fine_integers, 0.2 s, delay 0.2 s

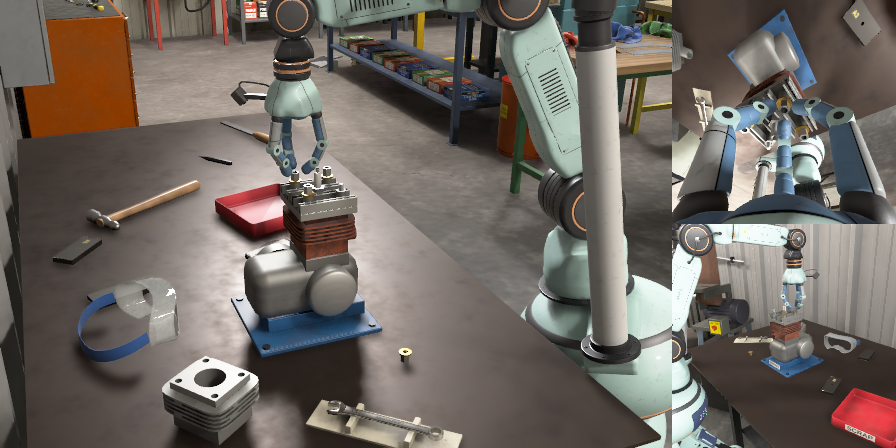R 420 199 276, 0 0 -100, -33 -94 0, 21, tips 0 -19 147, 16 10 147, -16 9 147. Base. Camera -63 1305 711, 32 -85 -41, -94 -35 0
41989,19871,27603,30960,-5234,-26,2136,0,-1870,14703,1619,974,14670,-1591,933,14675,0,0,0

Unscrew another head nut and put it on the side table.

41993,19870,26613,31003,-5004,-15,2123,0,-1881,14720,1673,999,14677,-1623,974,14651,-18,6,0
